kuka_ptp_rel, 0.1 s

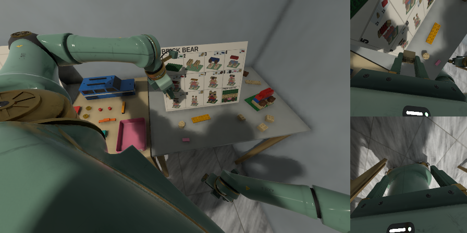R joints 81 11 -133 100 -143 61 -86, 321 -70 587, 0 0 -100, 0 -100 0, 110. L joints 89 81 -80 133 100 -85 57, 440 308 908, 33 -13 -93, -37 -93 0, 30. Torso joints 241. Base. Head 40 54. Camera 164 47 1265, 44 37 -81, 64 -77 0

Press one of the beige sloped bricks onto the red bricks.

R: PTP_REL {A1 0.36, A2 0.06, A3 0.04, A4 0.49, A5 -0.08, A6 0.28, A7 0.15}
L: PTP_REL {A1 1.29, A2 -3.17, A3 -1.29, A4 -0.11, A5 -0.62, A6 -1.06, A7 3.52}
L: GRIP(20.5)
SET_torso({t1 -2.0})
